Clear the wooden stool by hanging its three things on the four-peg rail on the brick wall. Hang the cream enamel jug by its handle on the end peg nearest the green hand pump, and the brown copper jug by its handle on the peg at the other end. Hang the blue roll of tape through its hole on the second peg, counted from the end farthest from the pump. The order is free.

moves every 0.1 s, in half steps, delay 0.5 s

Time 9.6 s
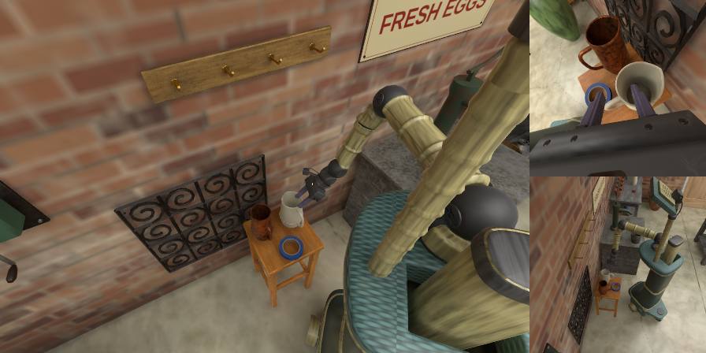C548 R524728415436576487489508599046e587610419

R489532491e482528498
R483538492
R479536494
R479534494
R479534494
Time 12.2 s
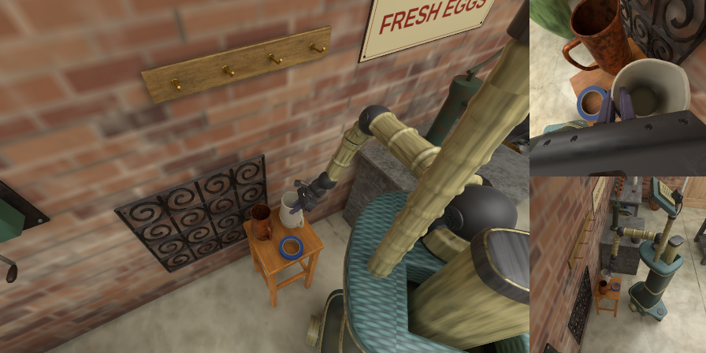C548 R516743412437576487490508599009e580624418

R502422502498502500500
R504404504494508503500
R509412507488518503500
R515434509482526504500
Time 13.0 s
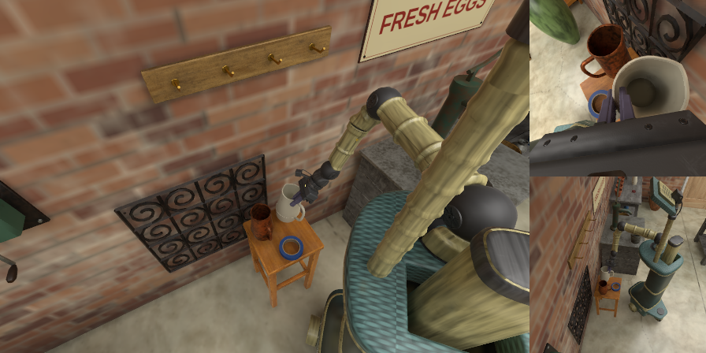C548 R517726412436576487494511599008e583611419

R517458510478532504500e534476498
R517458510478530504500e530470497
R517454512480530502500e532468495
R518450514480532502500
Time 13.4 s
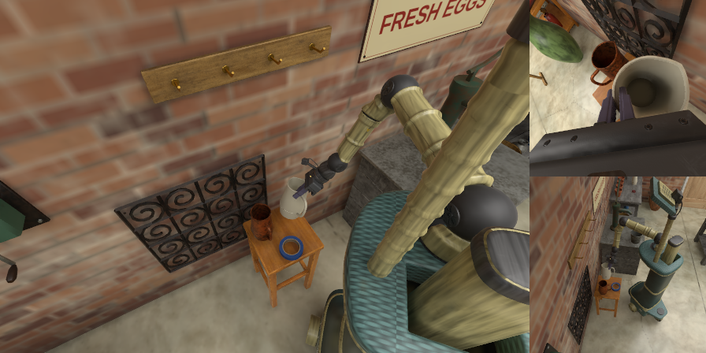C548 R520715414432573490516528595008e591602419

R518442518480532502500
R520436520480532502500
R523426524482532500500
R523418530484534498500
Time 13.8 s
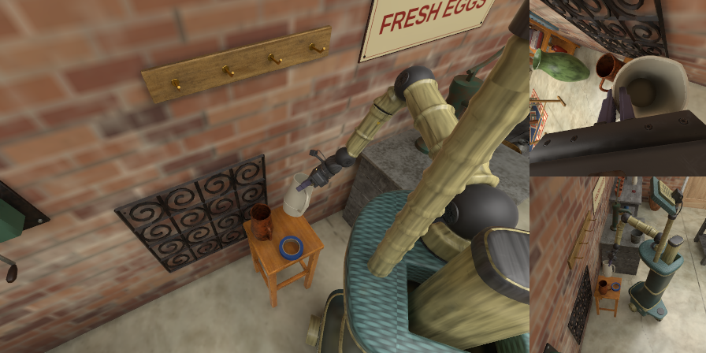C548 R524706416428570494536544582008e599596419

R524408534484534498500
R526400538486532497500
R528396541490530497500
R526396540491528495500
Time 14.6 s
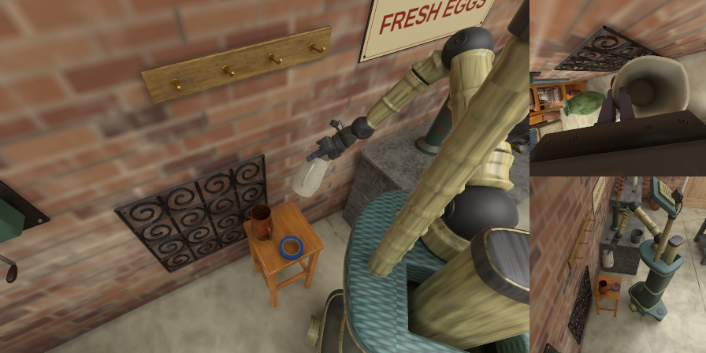C548 R534673428431572511569560541008e616569409

R520396542497520494500e520464462
R520396542497520492500
R522396542497520492500
R522398542497520492500
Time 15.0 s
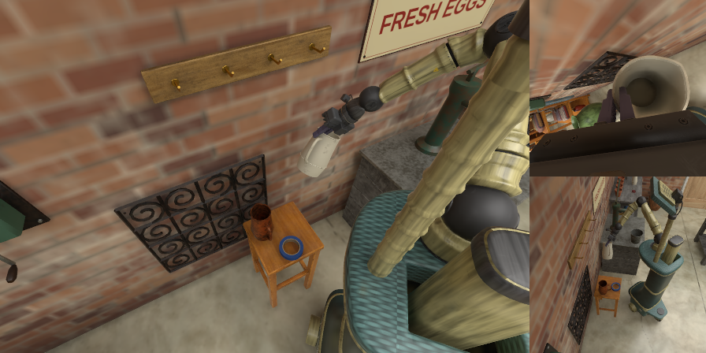C548 R539651437438576520579557524008e629559399

R522398542499520494500
R522398540499520494500
R522398540497520492500
R522398542497520492500
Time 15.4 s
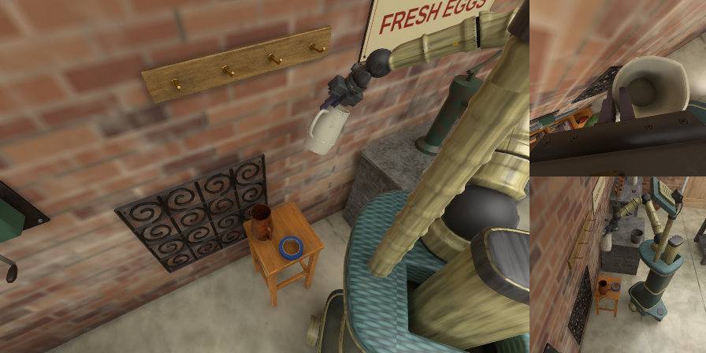C548 R544629446447581527585552510008e635552391

R522400542497518492500
R522408536499518492500
R515430527499514494500
R510452517500510496500
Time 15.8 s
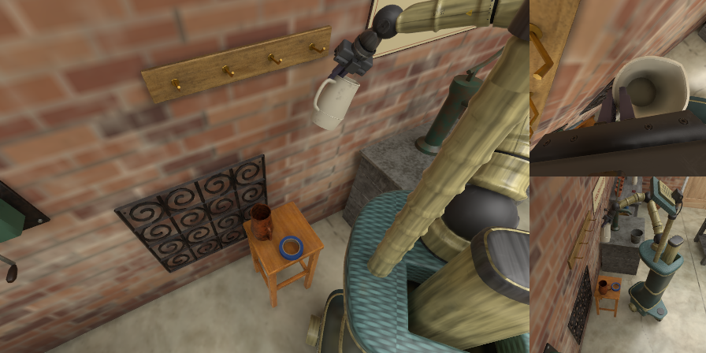C548 R550607455456584532588547495008e633545385

R505476510
R502492504
hold
hold
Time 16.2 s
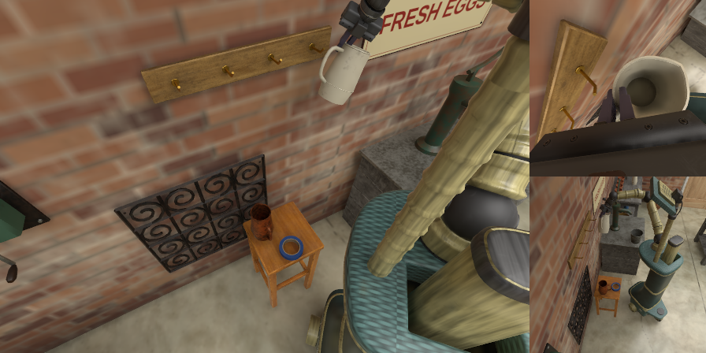C548 R555587464466587536589542482008e626540383

hold
hold
hold
R500498498
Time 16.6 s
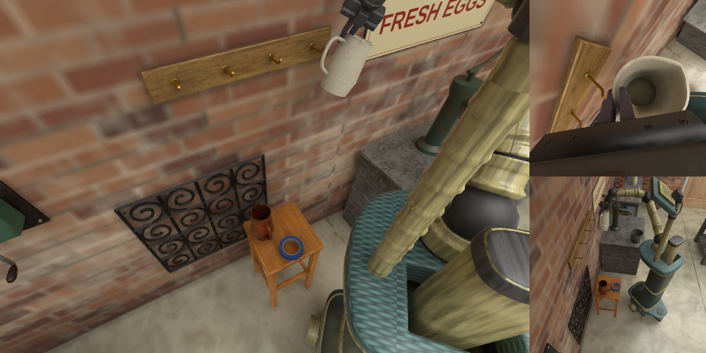C548 R556582466469588537589541479008e622540383

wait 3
R491500515498502500500
R483502532496502502500
R477508547494502503500
R477512551496504502500
R476516545
R480520536498502502500
R487526526497500508500
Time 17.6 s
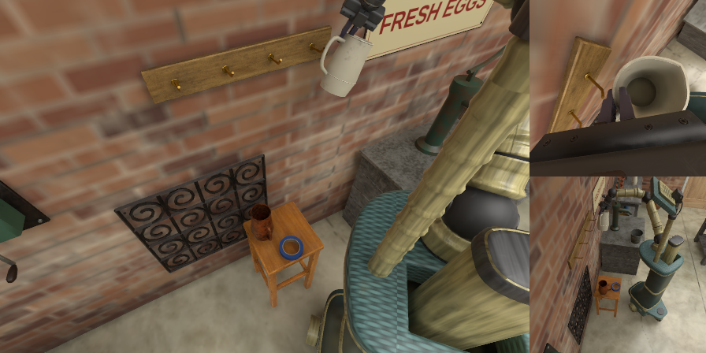C548 R555583467469588536589541479008e621540385

R495528515494500517500
R505528506492502521500
R504524500492502521500
R502522498492502521500
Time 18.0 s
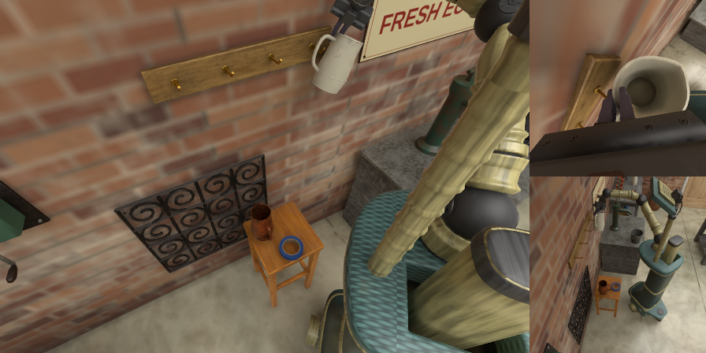C548 R550586477468588535588541476008e614548394

R500520496490500523500
R502516496490500523500
R502510498490502523500e541540512
R500508496491502525500e542546516
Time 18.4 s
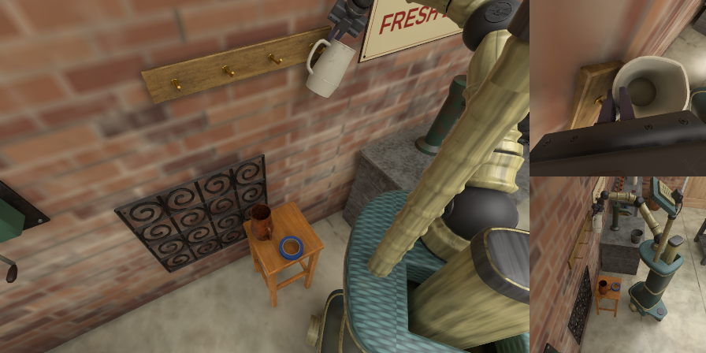C548 R548592481459586531583549474008e616554399

R498508498491500525500e538546514
R500506498492500519500e528542513
R502504498493502513500
R502502500497502508500
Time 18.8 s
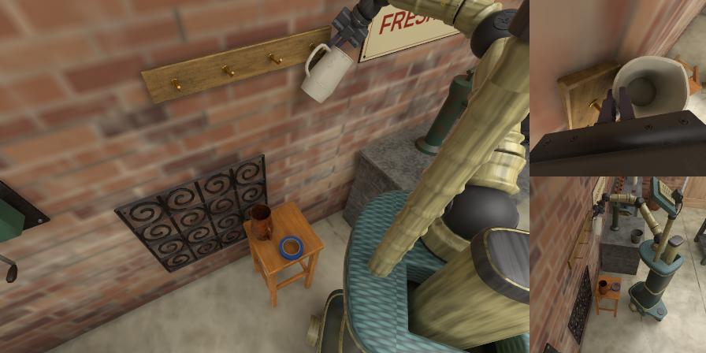C548 R548597481445579527573561470008e624560401

hold
R504500500
hold
R502502500500500500524
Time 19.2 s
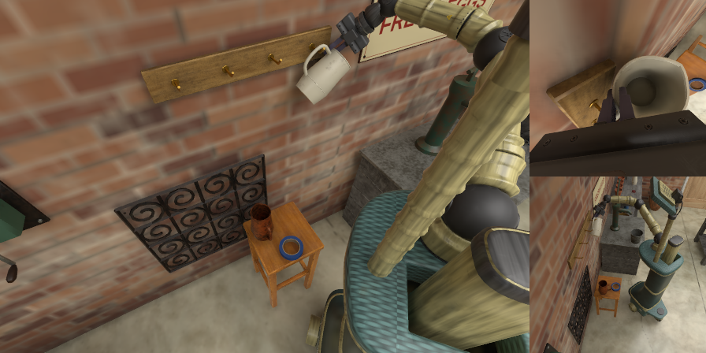C548 R548599481432570523562571465008e632569404

hold
hold
hold
R502498498
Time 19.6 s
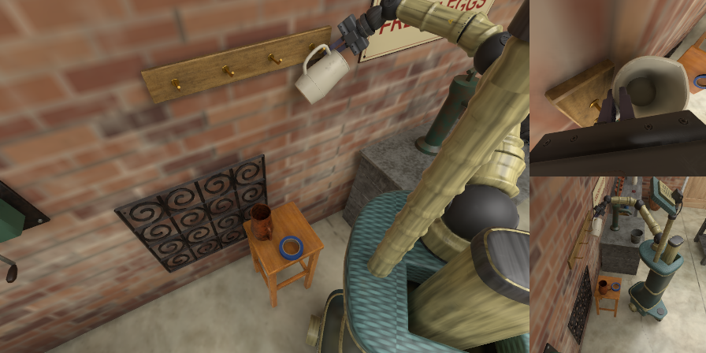C548 R548599481430568523558573464008e634571404

R515488492
R529478485
R538470478
R542468474
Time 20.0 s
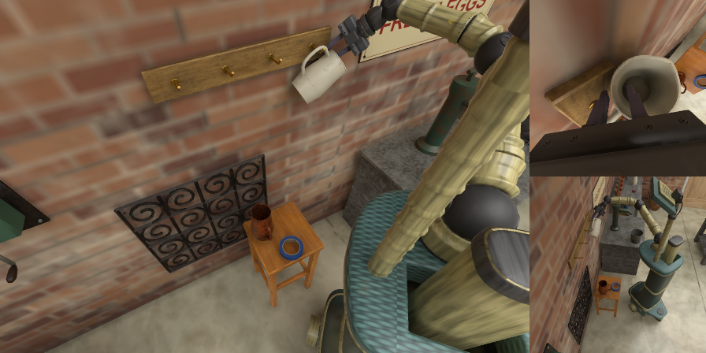C548 R548600481430568523558573464032e634571404

R544474457e549488469
R546482439e565498463
R548492421500498498500e575496448
R545504407500494496500e572488438
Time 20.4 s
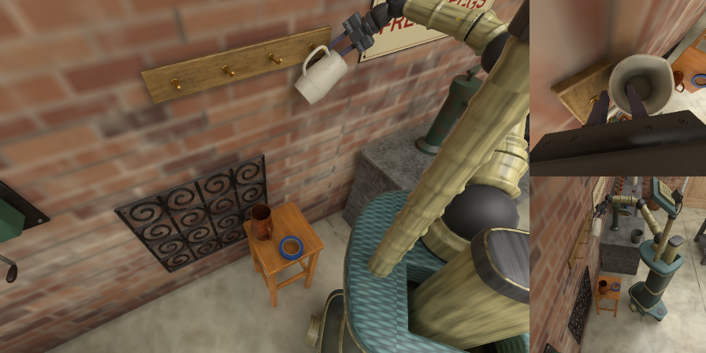C548 R552597478430568523558572464032e636570402

R522532405501486494500
R499562414503478490500
R479586432503474486500
R466594445502472484500
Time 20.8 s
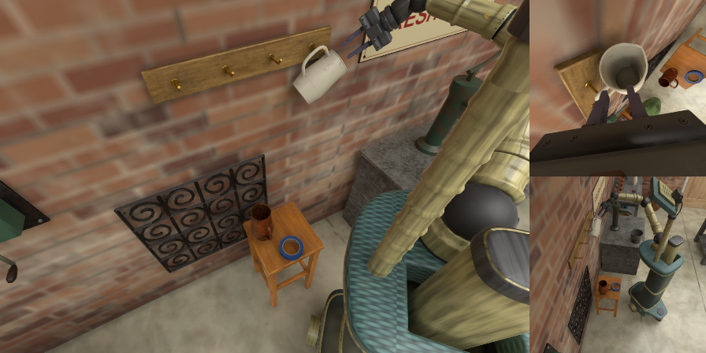C548 R562592468430568523559572464032e647567395

R462596448504470481500
R462596448504470481500
R463596450504470483500
R461594452507470485500
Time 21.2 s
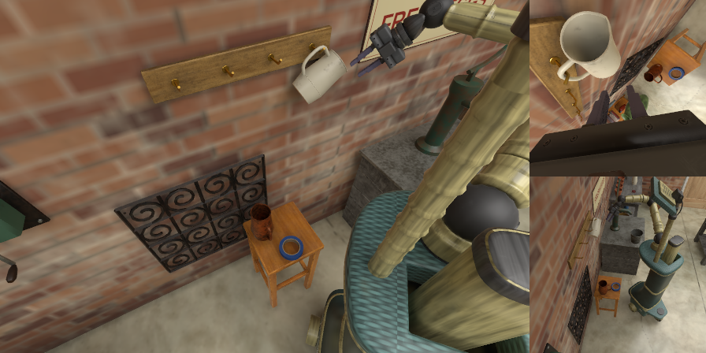C548 R565601448432572516567569472032e660567385

R459594454509470489500
R457594452511468491500
R455592456513468493500
R452588459514468495503
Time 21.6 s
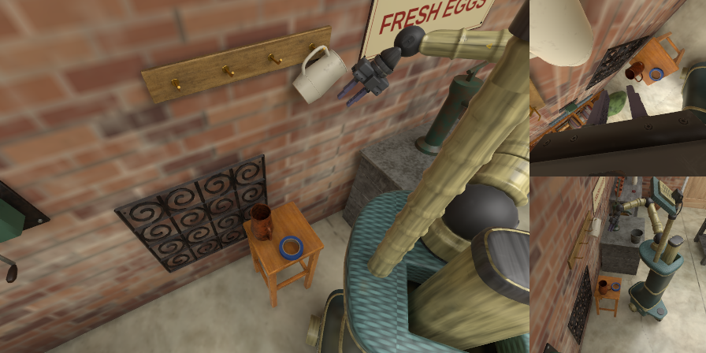C548 R557622437440580504580560490032e657570390

R448586461516468498500
R448584465518466500500
R449578469519468504500e452544537
R449574471521468506500e453546533
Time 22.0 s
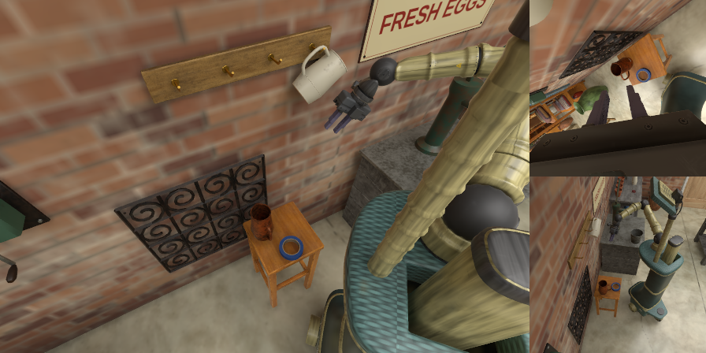C548 R548643427447585497584553514032e650576398

R449572471521468508500
R447570473521468508504
R449568475519468508500
R449568475519470508500
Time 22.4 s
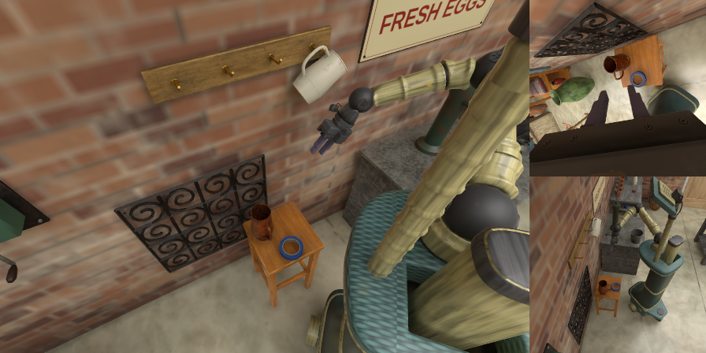C548 R536662419449586494577548541035e639583407

R449570473521470508500e454566521
R447570473521468508503
R449570475519468508500
R451570473519468508500
